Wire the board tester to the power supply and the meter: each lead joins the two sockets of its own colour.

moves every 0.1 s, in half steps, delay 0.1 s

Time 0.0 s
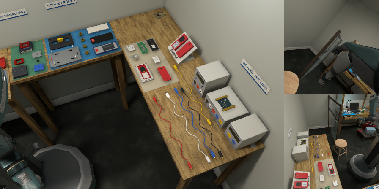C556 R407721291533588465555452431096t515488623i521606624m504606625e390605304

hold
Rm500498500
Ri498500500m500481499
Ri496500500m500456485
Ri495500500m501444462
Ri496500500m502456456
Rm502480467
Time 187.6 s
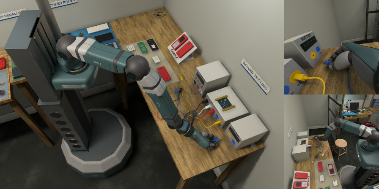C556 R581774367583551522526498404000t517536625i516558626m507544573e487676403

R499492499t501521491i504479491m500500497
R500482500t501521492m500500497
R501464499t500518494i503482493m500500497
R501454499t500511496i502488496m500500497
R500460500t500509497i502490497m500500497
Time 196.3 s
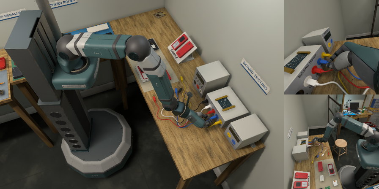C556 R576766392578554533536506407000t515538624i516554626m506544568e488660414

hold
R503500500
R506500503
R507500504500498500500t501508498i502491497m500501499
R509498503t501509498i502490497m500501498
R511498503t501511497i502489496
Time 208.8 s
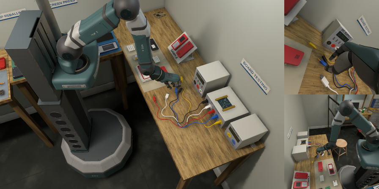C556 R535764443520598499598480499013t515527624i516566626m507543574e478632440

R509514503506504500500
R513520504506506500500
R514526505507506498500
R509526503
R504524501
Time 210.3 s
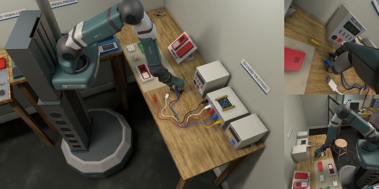C556 R539773444500600505600500492011t515528624i515565625m507543574e482637440

R499500499500500500500t500504500i501495500
R500500500t500504500i501494500
Ri501495500
Rt500504500i500495500
Rt500499500i500498500
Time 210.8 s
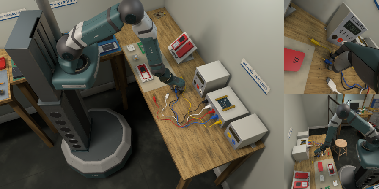C556 R539773444499600505600501493002t515534624i516559626m507543574e482637440

Rt500504499i500495498m500500499
Ri501494498m500500497
Rt501507498i501494498
Rm500500497
Rm500500497
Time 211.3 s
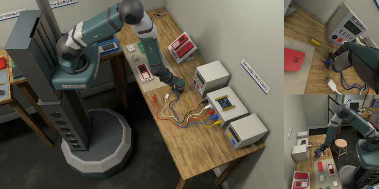C556 R539773444499600505600501493001t515534624i516557625m507543571e482637440

R499500499504506498500m500500497
R500500497510514498500m500500497
R498500496517526497500
R498500496524534495500
R497502494530540492500
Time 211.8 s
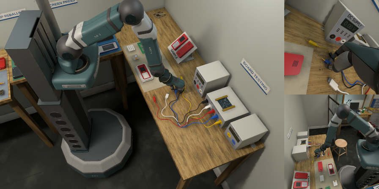C556 R539773444503599514598501479001t515535624i516557625m507544568e482638439

R496502493531542488500m500501499
R494504494531540485500
R493504496532538484500
R493504496533536479500
R493506496532534475500
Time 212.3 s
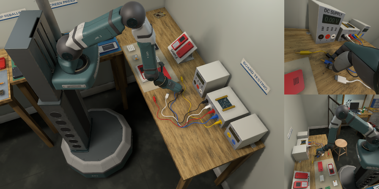C556 R538773444524589538584501445001t515535624i516558626m507545567e485642438

R494506497530530474500
R494506497530526474500
R494506497524518478500
R497506497515512484500
hold
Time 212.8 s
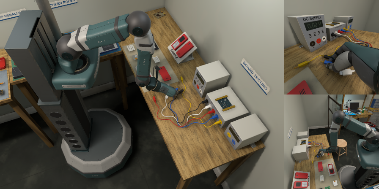C556 R538774444552570550569501427001t515535624i516558626m507545567e490652437

hold
hold
Rt500508498i501492498
R500500500t501514496i502486495
R500492500t502521492i504479491m500500499
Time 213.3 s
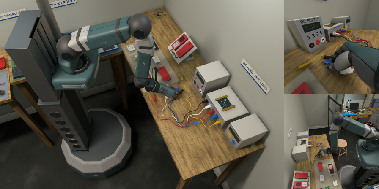C556 R538774444554568550568501426001t515535624i516557626m507545567e490652437

R500480500m500500498
R500464500t502521492m500500497
R500454500
R500460500
R501472501
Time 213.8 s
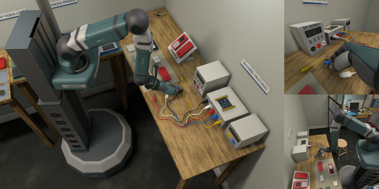C556 R538767444554568550568501426000t515536624i516557625m507545564e487646437

R501486501
hold
hold
hold
R493494490500502500500
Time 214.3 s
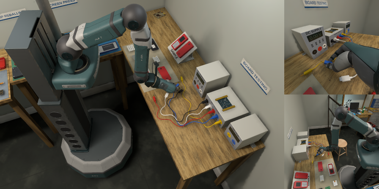C556 R538763444554568550568501427000t515536624i516557625m507545564e485642437

R481486476501506501500
R466476460502510504500
R458468443502514507500
R460468429502518510500
R470472419503522511500
